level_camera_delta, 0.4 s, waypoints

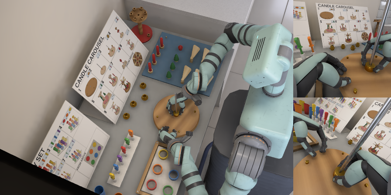R 8 1615 753, -2 93 -36, -100 2 9, 20, tips 12 22 104, 18 55 105, 3 55 105. L -19 1614 671, 24 72 65, 94 1 -35, 16, tips 13 -25 105, 18 -54 105, 3 -54 105. Base. Camera 2453, -7 89 46, 100 8 0

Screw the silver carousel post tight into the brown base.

R500501500501594501486t503513496i499490497m501495498 L500505500499500499502t500500500i500501500m499497502 B500500500
